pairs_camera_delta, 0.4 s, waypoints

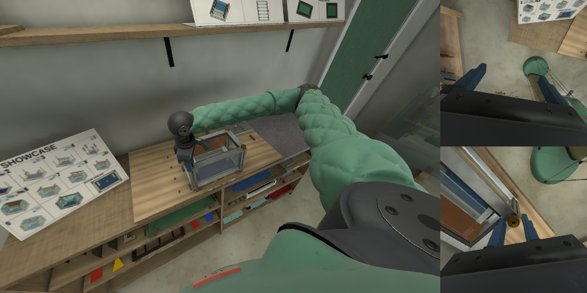R -126 78 620, 0 73 69, -4 69 -73, 34. L -731 47 93, 0 73 69, 89 -31 33, 110. Base. Head -27 43. Camera 1535, 0 -72 -69

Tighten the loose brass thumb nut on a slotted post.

R: position x=+0 y=+0 z=+0 rotation rx=+0.0 ry=+36.7 rz=+35.2 grip=-34 | L: position x=+0 y=+0 z=+0 rotation rx=+0.0 ry=-0.1 rz=+0.0 | base forward=+0 left=+0 turn_left=+0.0 | head pan=+0.1 tilt=+0.0
